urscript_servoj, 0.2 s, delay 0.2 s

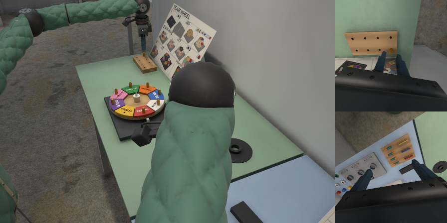R joints 119 59 -91 119 -65 103 -110, 598 -266 287, 0 0 -100, 11 99 0, 110. L joints 119 77 -118 76 96 -91 -10, 715 827 79, 0 0 -100, 12 99 0, 28. Torso joints 488. Base. Camera 474 -559 706, 20 77 -60, 97 -26 -1
servoj([2.0819, 1.0243, -1.5879, 2.0825, -1.1311, 1.7957, -1.9240]) # right
rq_move(0) # right
servoj([2.0777, 1.3490, -2.0632, 1.3250, 1.6716, -1.5919, -0.1659]) # left
rq_move(190) # left
set_torso([0.488])
set_base([0.000, 0.000, 0.0000])

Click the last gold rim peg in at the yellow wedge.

servoj([2.0609, 1.3522, -2.0628, 1.3284, 1.6708, -1.5753, -0.1652]) # left
set_base([0.000, 0.000, -0.0002])
